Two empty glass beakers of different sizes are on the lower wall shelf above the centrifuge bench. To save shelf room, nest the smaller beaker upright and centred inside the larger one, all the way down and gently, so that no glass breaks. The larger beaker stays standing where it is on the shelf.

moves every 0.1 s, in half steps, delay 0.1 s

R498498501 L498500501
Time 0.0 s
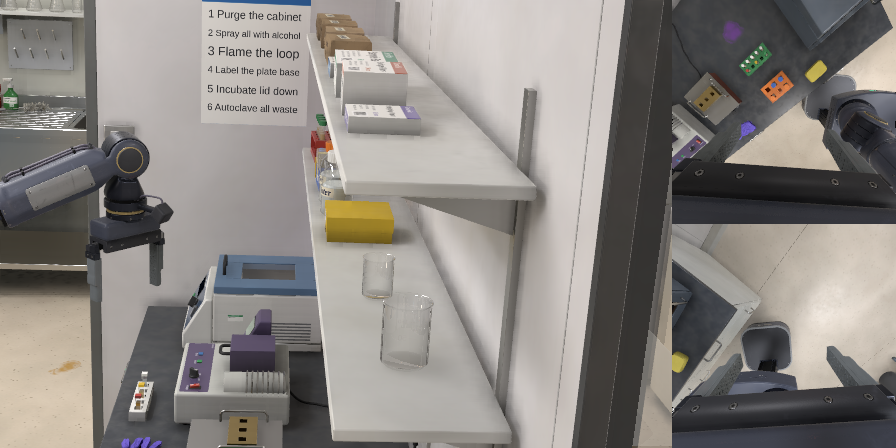C516 R358680485500600500433500425110e286625516 L419651655500600500433500426110e352620627

R498494501 L498494501
R498480501e500482500 L498478501e500482500
R498462501e500464500 L498462501e500464500
R498454501e500456500 L496456501e500456500
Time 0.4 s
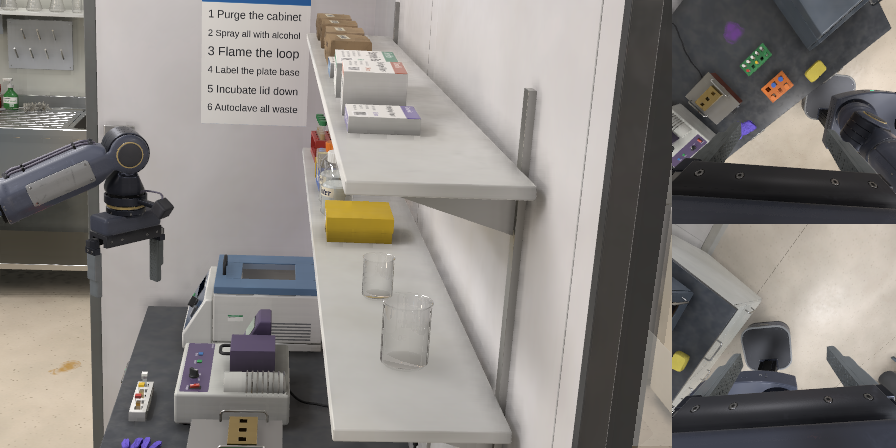C516 R358675485500600500433500425110e286621516 L419646655500600500433500426110e352616627

R498458501e500458500 L496460501e500458500
R498470501e500464500 L498470501e497464499
L498486501
hold
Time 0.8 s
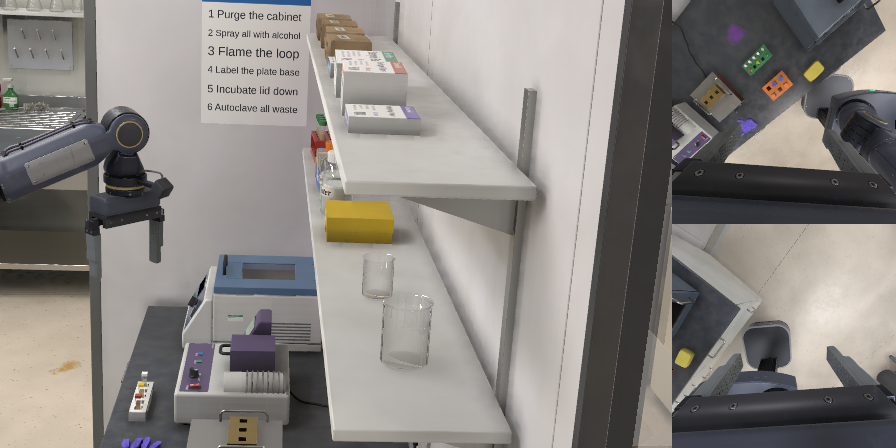C516 R358669485500600500433500425110e286614516 L419640655500600500433500426110e352609627

R498498501
hold
hold
L514494503497496497460
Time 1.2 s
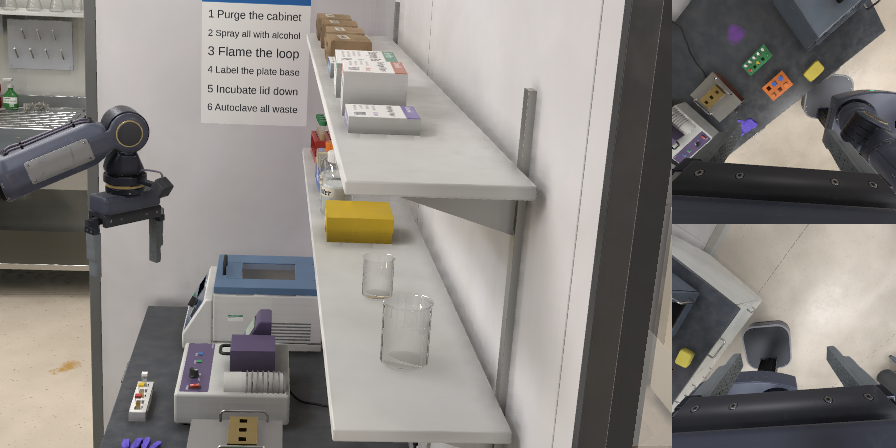C516 R358669485500600500433500425110e286614516 L419640655500600500433500426110e352609627

L532488505493492492460
L547484506491488488460
L558482506490484485500
L571478507487482482500
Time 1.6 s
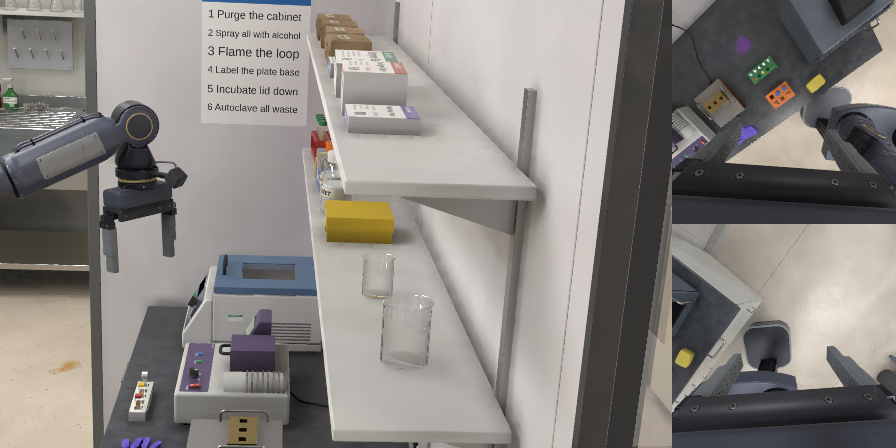C516 R358669485500600500433500425110e286614516 L429637656508600494440500420100e358609631

L582474507485478478460
L584474507486478475460
L585474508486478475460
L585474508486478475460
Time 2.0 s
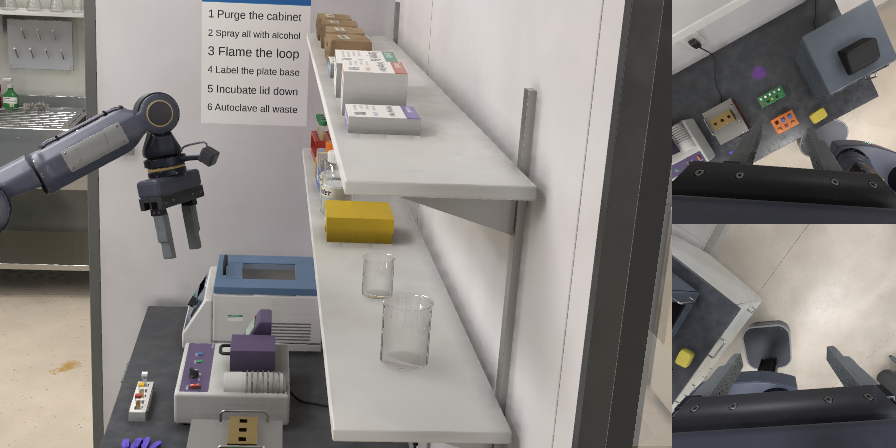C516 R358669485500600500433500425110e286614516 L449631657528595486456500410035e368611637

L585474508488476475470
L586474508490476474500
L586476506492478473500
L584476507494478472500
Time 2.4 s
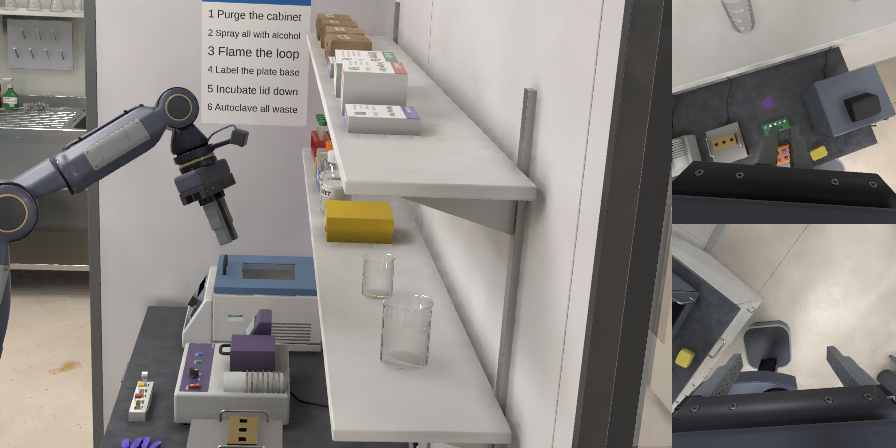C516 R358669485500600500433500425110e286614516 L466627659545588485469500405013e377614642

L586476508494476472500
L585480508494476472500
L587482510496476472500
L589482509498476473500
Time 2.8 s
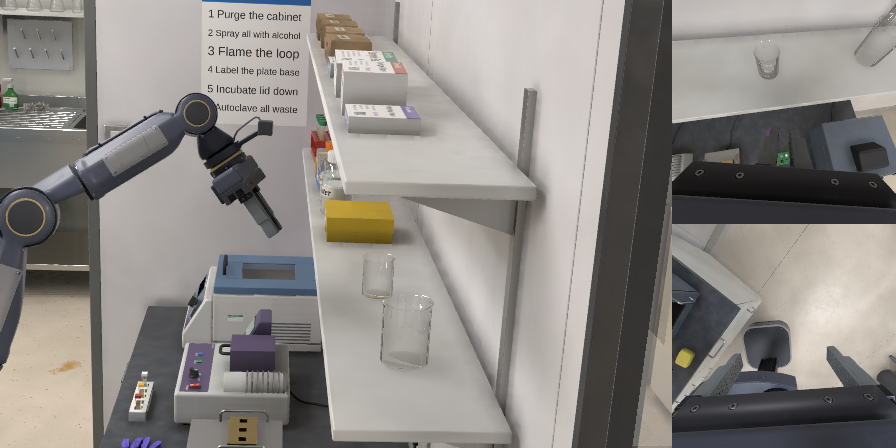C516 R358669485500600500433500425110e286614516 L485623660563577491487500401013e384617644

L588486507498476473500
L584494507501478474500
L578498509502478476500
L567500507503480480500
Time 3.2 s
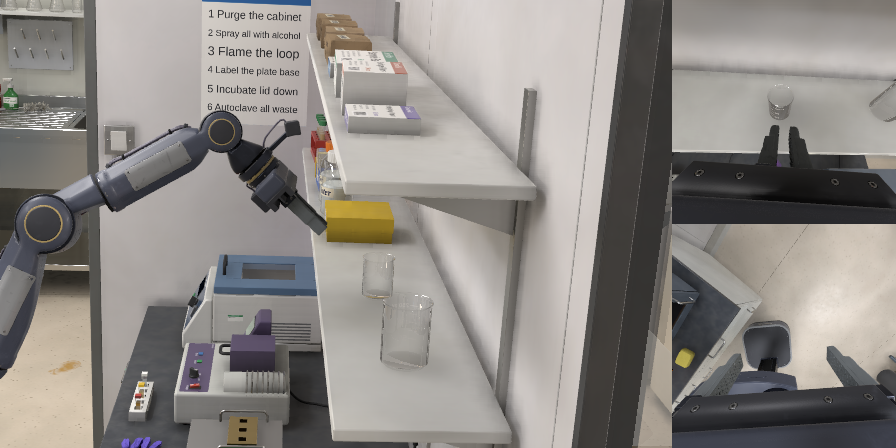C516 R358669485500600500433500425110e286614516 L505622662577564503504500400013e392620645

L551502504502484484500
L536504504502488489500
L521502505501494491500
L510500503
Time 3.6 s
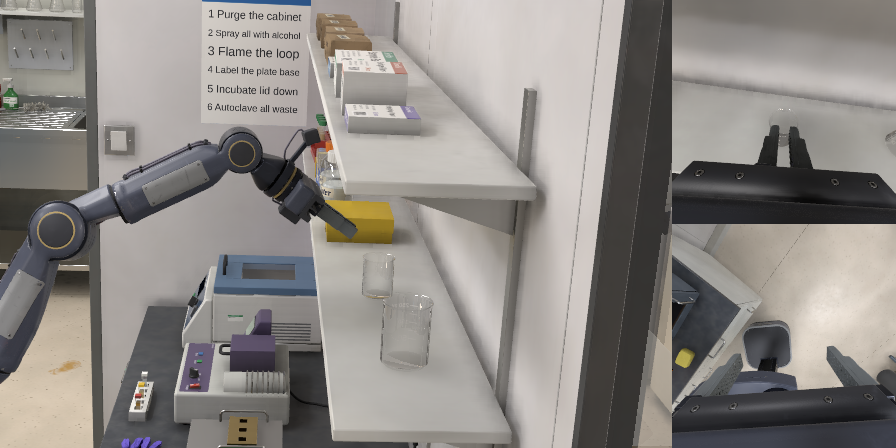C516 R358669485500600500433500425110e286614516 L514623662581557510513500401013e396622644

L500498500501498497500
hold
hold
hold
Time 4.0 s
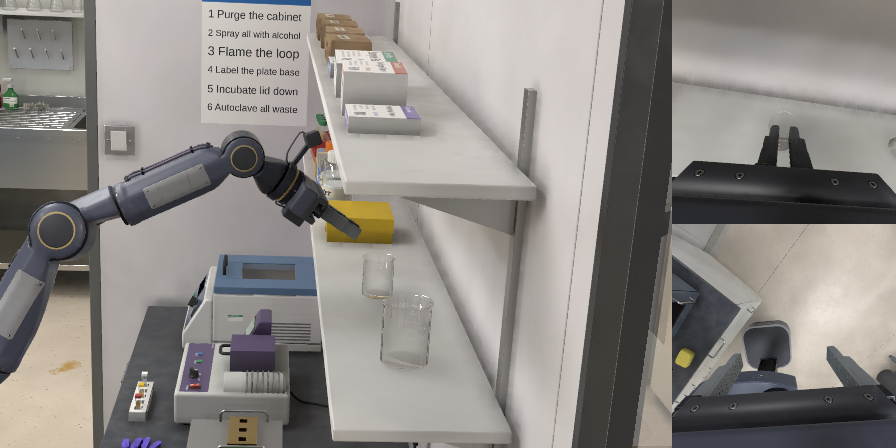C516 R358669485500600500433500425110e286614516 L514623662582556511514500401013e396622644

hold
L494498502
L493496503
hold
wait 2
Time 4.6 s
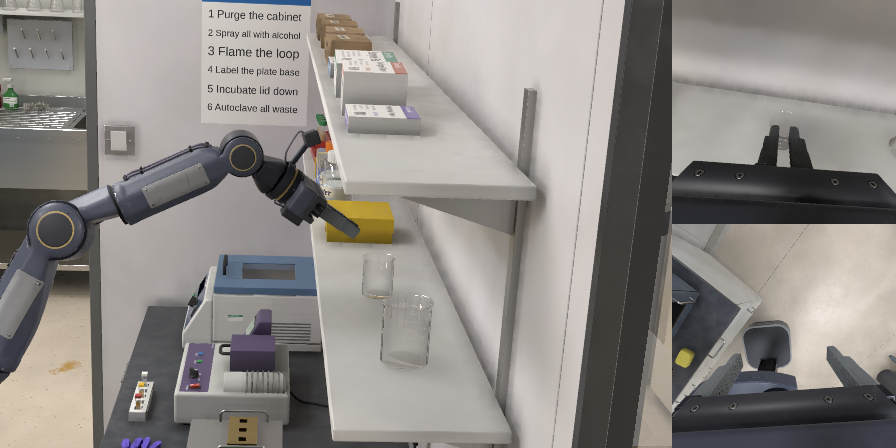C516 R358669485500600500433500425110e286614516 L514622663582556511514500401013e395622644

L511504500499496498500
L527508503500492494500
L537516503501490491500
L541520506503488490500
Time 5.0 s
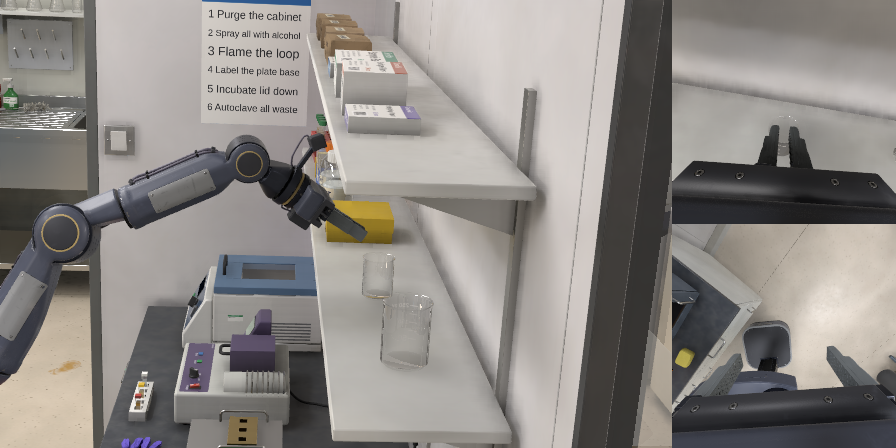C516 R358669485500600500433500425110e286614516 L519625663583553515519500402013e399623644

L537522503503490490500
L529522504502492493500
L520522503500494496500e512508504
L513520506e509508507
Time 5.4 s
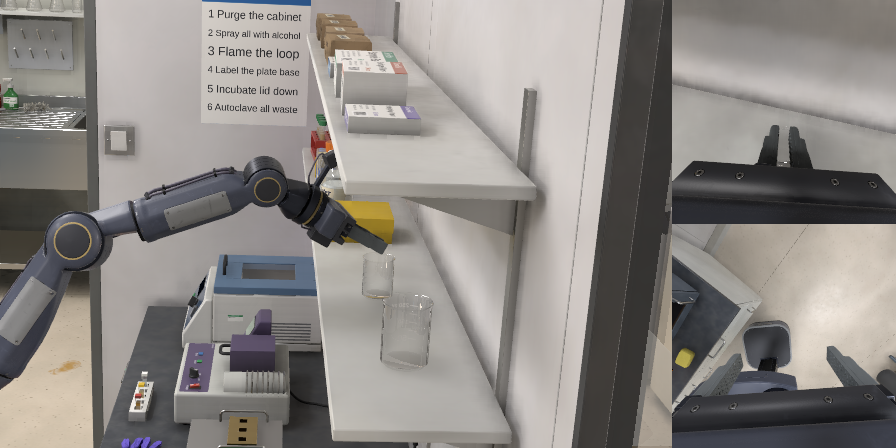C516 R358669485500600500433500425110e286614516 L527630664584549521525500403013e403626643

L506514504
L501506502
L498500501
L496498500500500500512
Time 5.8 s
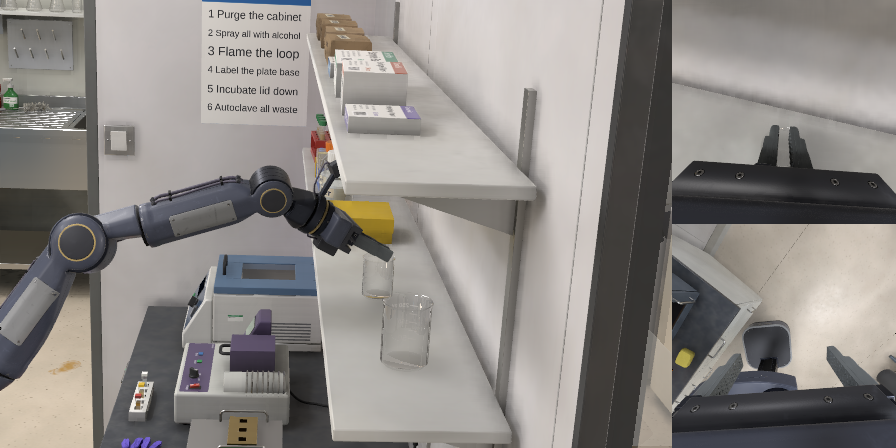C516 R358669485500600500433500425110e286614516 L528633665584549522525500403013e404626644

L496498500
hold
hold
hold
hold
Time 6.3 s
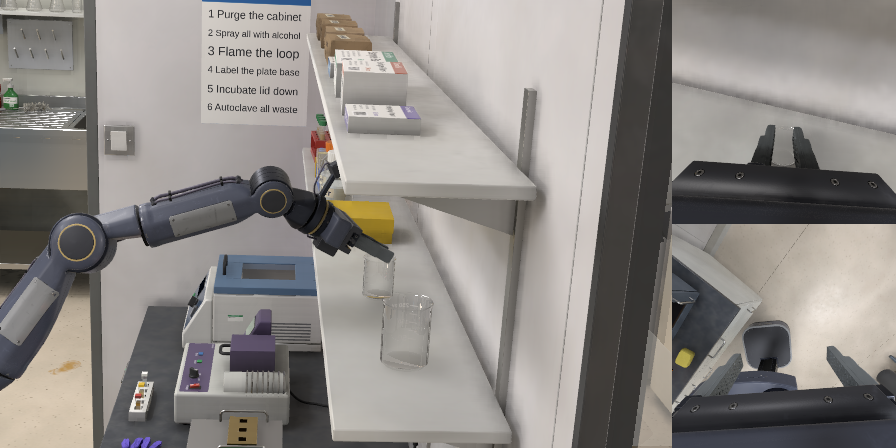C516 R358669485500600500433500425110e286614516 L528633665584549522525500403023e404626644

L497496499
L497490499
L496482500
L496474500
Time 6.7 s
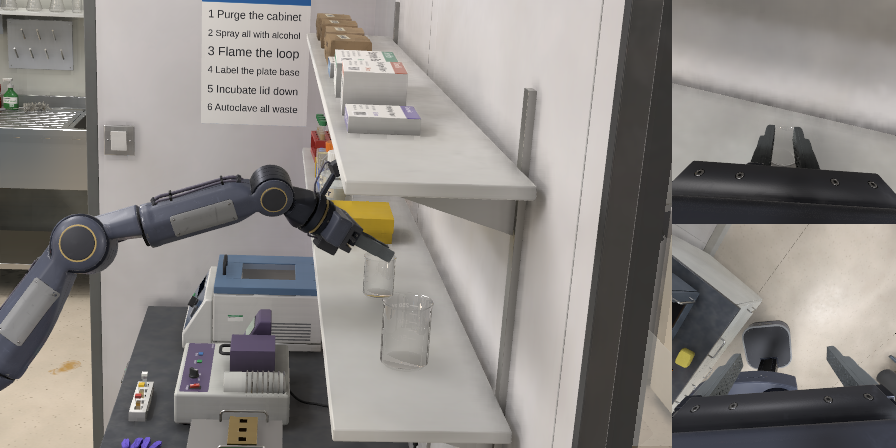C516 R358669485500600500433500425110e286614516 L528631664584549522525500403023e404627643

L496472500
L498480501
hold
L496496500
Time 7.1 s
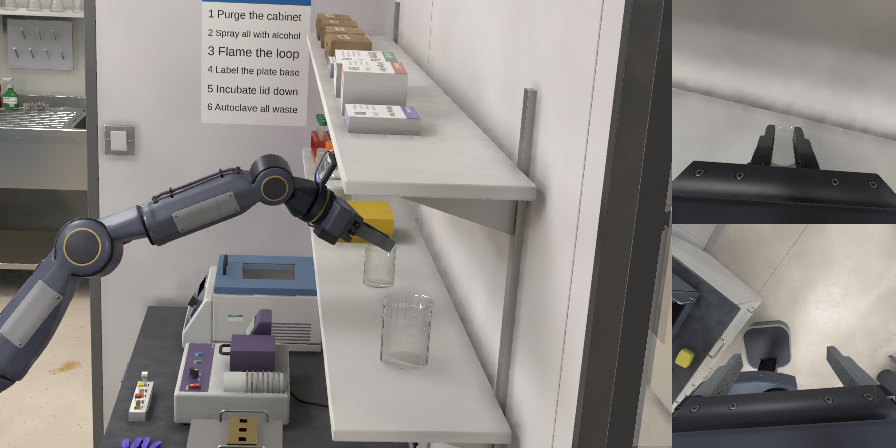C516 R358669485500600500433500425110e286614516 L528628665584549522525500403023e407628643

hold
hold
L497490486501502497500
L498482471503506497500
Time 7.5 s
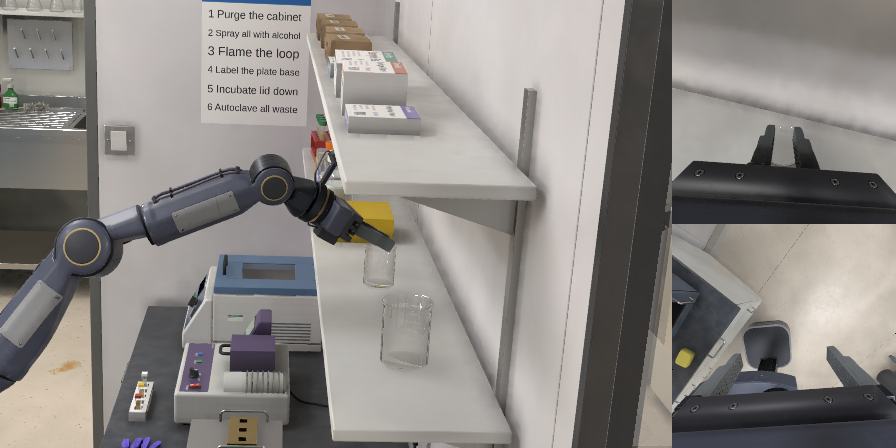C516 R358669485500600500433500425110e286614516 L528627663585549521525500403023e406628642

L496472456502508495500
L496464446502510493500
L497458430502512493500
L497454420502514493500
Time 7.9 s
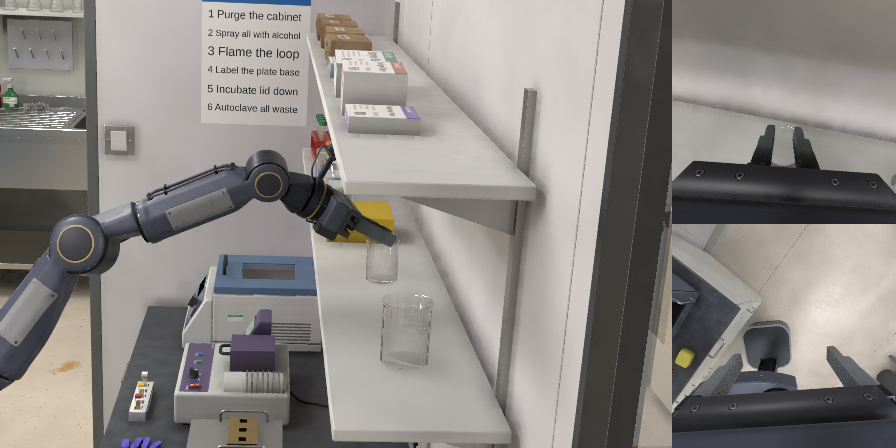C516 R358669485500600500433500425110e286614516 L528620652588545516518501402023e405626640

L497452413501514491500
L498454415501514491500
L497456413501514491500
L499456413501514491500
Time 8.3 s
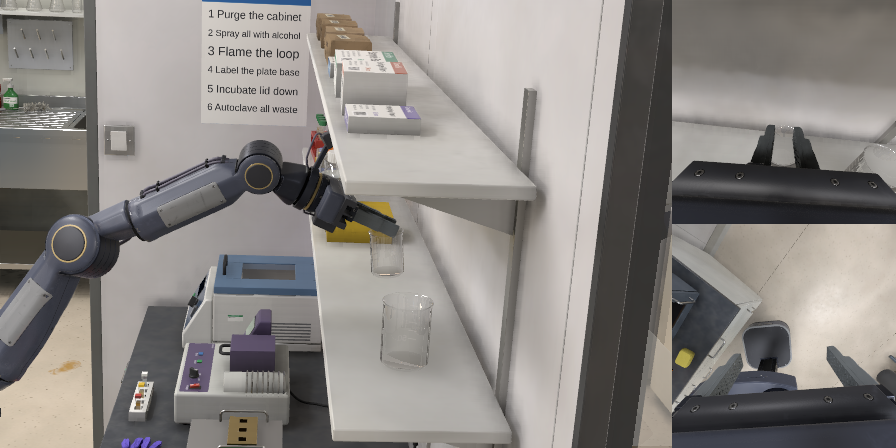C516 R358669485500600500433500425110e286614516 L528611633592539507507501400023e406625635

L500458415499516492500
L500462410498516490500
L502470409499514492500
L503480411501514491500
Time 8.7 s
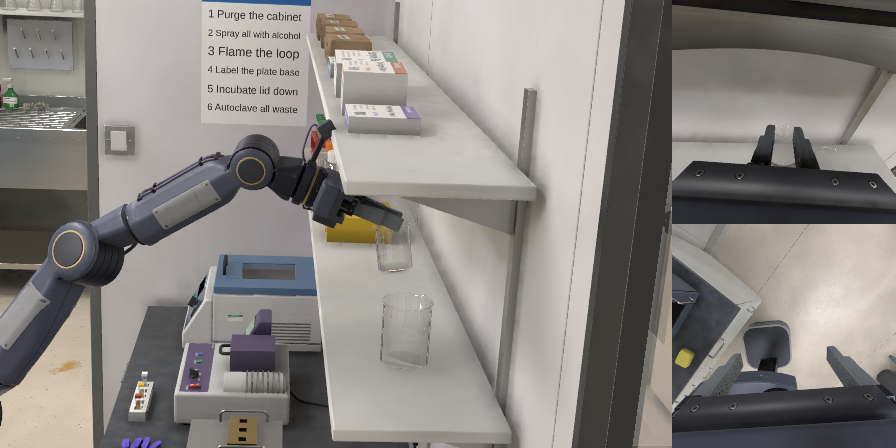C516 R358669485500600500433500425110e286614516 L529603614594534497496500400023e409627627

L505492419500514494500
L505500430500512494500
L505504447499508496500
L503506463499506498500
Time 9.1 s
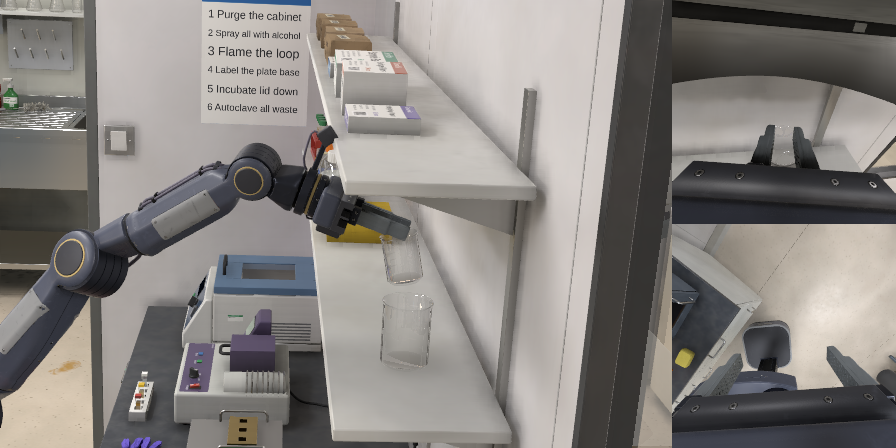C516 R358669485500600500433500425110e286614516 L531603599595530489488500401023e411628622

L501504474
L499502485499504498500
L498500494
L497498499500500500500
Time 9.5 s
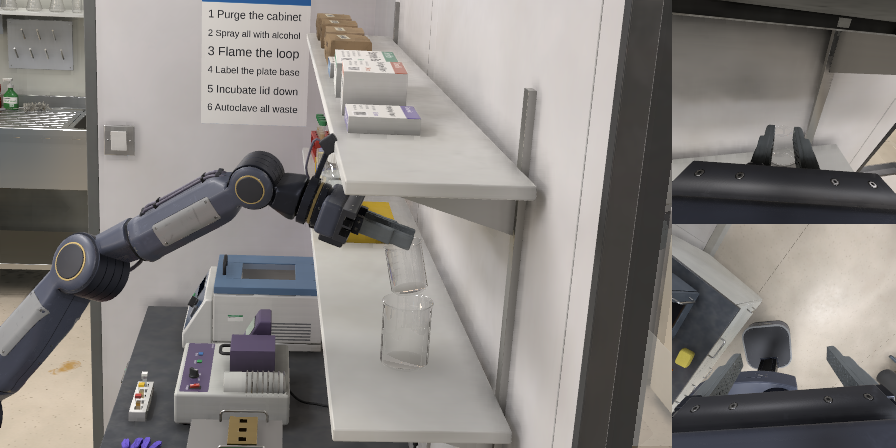C516 R358669485500600500433500425110e286614516 L532604595595529486485500401023e412628621

hold
hold
hold
L498504505501500502500
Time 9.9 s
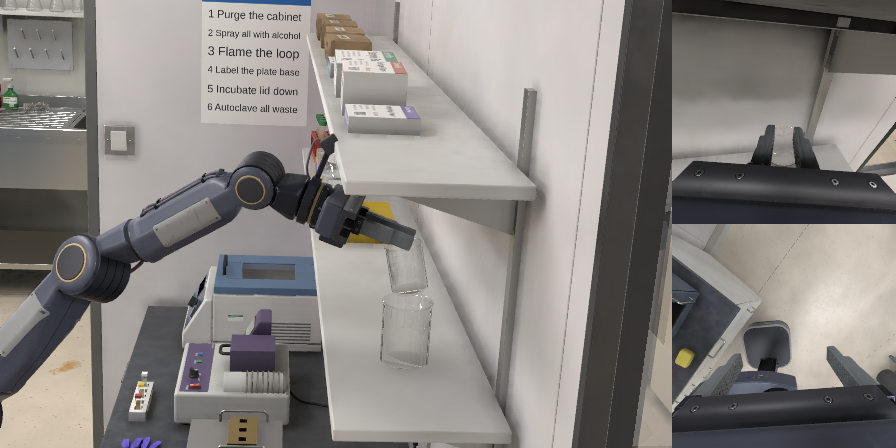C516 R358669485500600500433500425110e286614516 L532604594595530486486500401023e412629621

L500512504500500506500
L503522503501500508500
L504528500501500508500
L504536500502500510500
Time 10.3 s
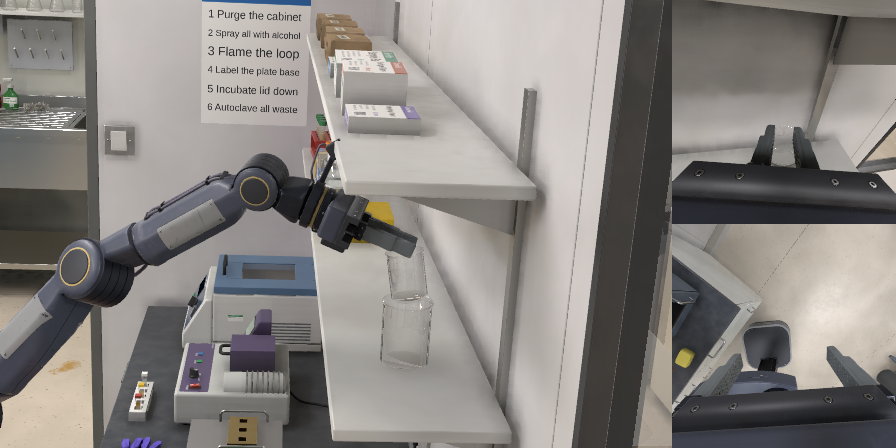C516 R358669485500600500433500425110e286614516 L533609595593535487486500401023e414631620

L506544498502500512500
L506548498501500513500
L504548499501500515500
L503544501502500512500
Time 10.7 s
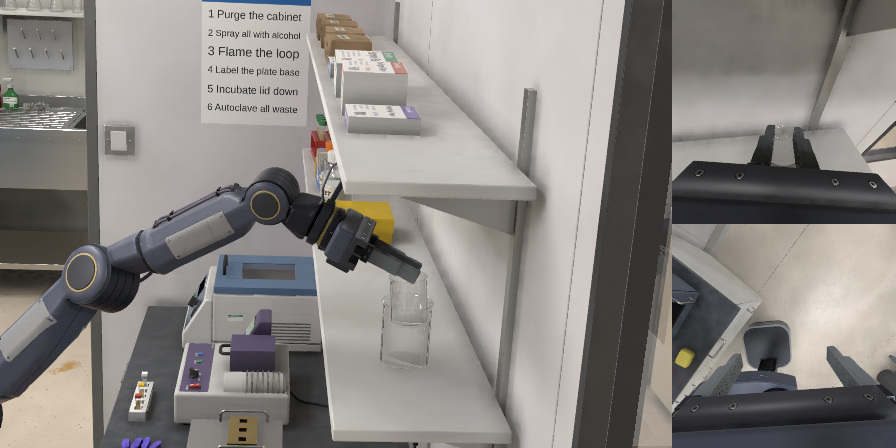C516 R358669485500600500433500425110e286614516 L535619594589544487486500401023e417633619

L503538501502500510500
L498530501501500508500
L497524499501500508500
L496516500
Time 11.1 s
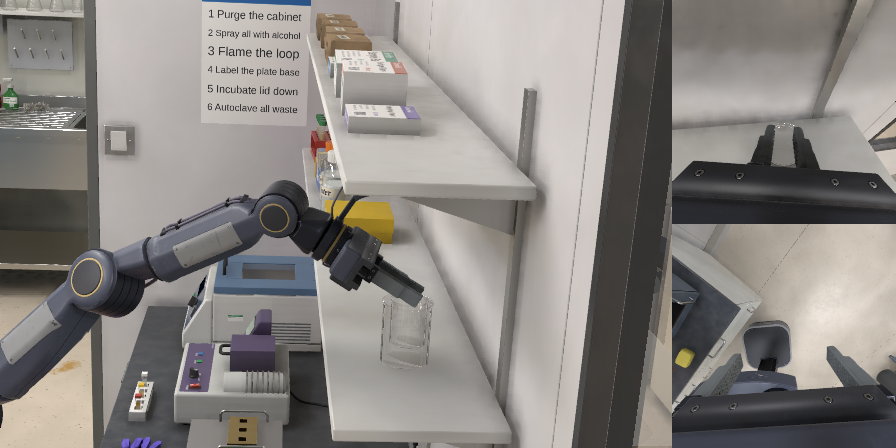C516 R358669485500600500433500425110e286614516 L536627594586550488486500401023e418634619

L496512500
L494506502
hold
L496500501
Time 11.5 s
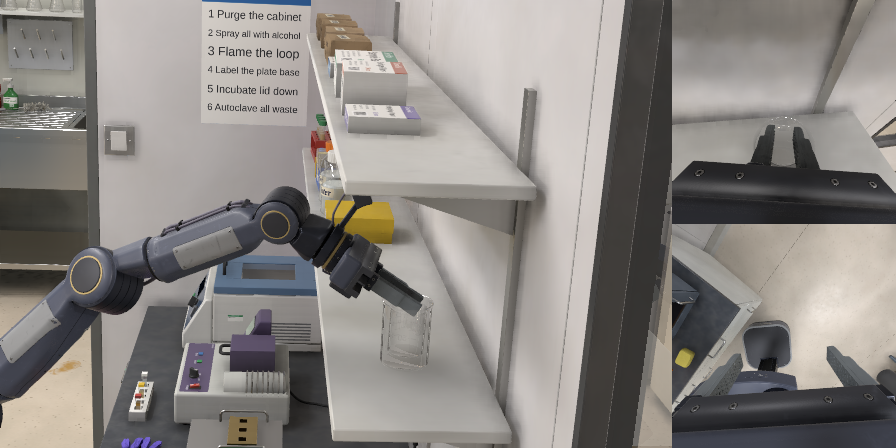C516 R358669485500600500433500425110e286614516 L536629594585550488486500401023e417633621

hold
hold
L498498501500500500490
hold
hold
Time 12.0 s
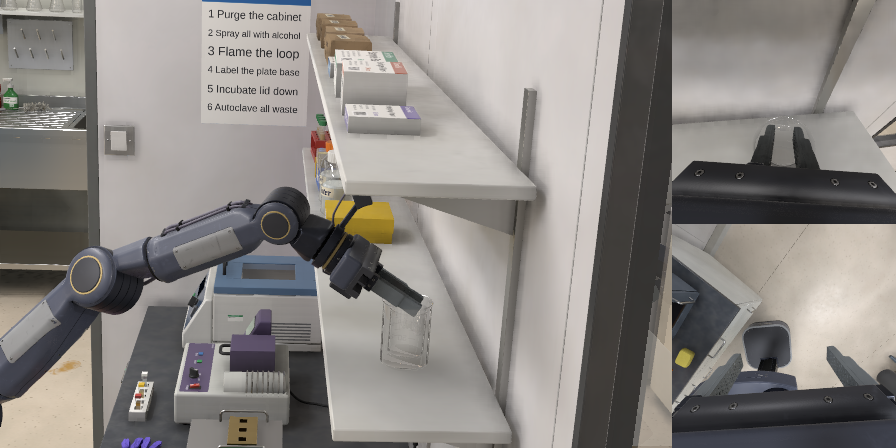C516 R358669485500600500433500425110e286614516 L536629594585551488486500401023e418634620

hold
hold
hold
L494496500
